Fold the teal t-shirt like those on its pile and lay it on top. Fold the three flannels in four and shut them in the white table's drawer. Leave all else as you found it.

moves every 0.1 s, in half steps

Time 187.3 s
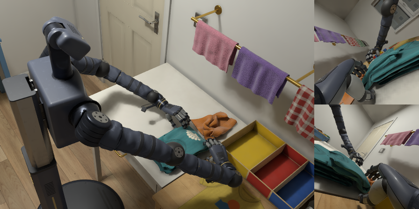C544 R577813491477571567477430567057t515511624i521583625m504583625r488583621l472585609e529759443 L547815531552570451449572548057t515489624i521417625m504417625r487417622l472414609e441770587

R500502500e502504501 Le497508501
Re502504501
Re502502501
R500498500e504500500
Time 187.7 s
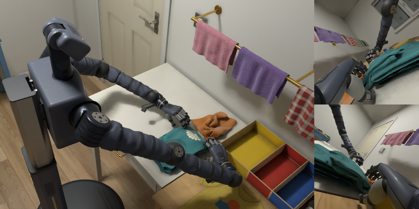C544 R577813491477571566477430567057t515511624i521583625m504583625r488583621l472585609e530759443 L547815531552570451449571548057t515489624i521417625m504417625r487417622l472414609e441771587

Re503500499
Re503500499
Re501502498
Re502502501
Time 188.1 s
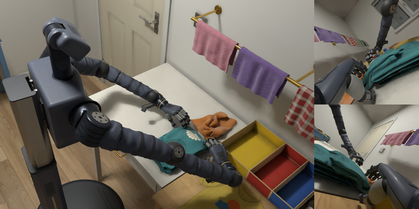C544 R577813491477571567477430567057t515511624i521583625m504583625r488583621l472585609e530759443 L547815531552570451449572548057t515489624i521417625m504417625r487417622l472414609e441771587

R500500500
R503504499500502500500e488520454
R498502496500506500500e477542401
R491498492502508501500e471538402
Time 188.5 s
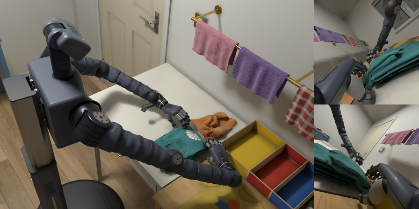C544 R577814491478571566478430568057t515511624i521583625m504583625r488583621l472585609e527763433 L547815531552570451449572548057t515489624i521417625m504417625r487417622l472414609e441771587

R490494494502508501500e475526432
R494496499502506501500
hold
hold
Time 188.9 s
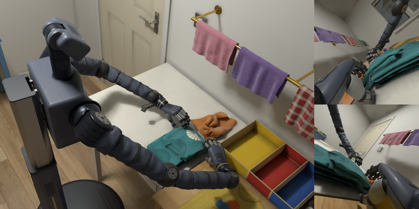C544 R576813490481571568481429568057t515511624i521583625m504583625r488583621l472585609e524767424 L547815531552570451449572548057t515489624i521417625m504417625r487417622l472414609e441771587

hold
hold
L500498500
Re497508489 Le500502504
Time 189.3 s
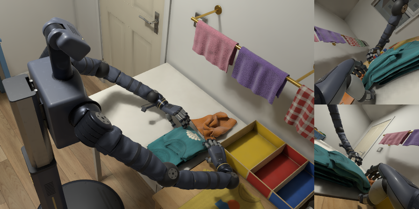C544 R576813490481571568481429568057t515511624i521583625m504583625r488583621l472585609e524767424 L547815531552570451449572548057t515489624i521417625m504417625r487417622l472414609e441770587

R500498500
Re497518477 Le498510511
Re496524472 L500496500e501514514
Re496528472 Le497516517
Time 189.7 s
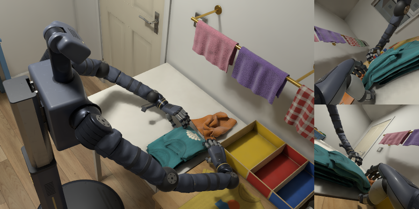C544 R576813490481571568481429568057t515511624i521583625m504583625r488583621l472585609e523771420 L547815531552570451449571548057t515489624i521417625m504417625r487417622l472414609e440773589

Re496526475 Le500514516
Re496528475 Le502516517
Re498530476 Le501516519
R500498500500500500500e498530476 Le502516517
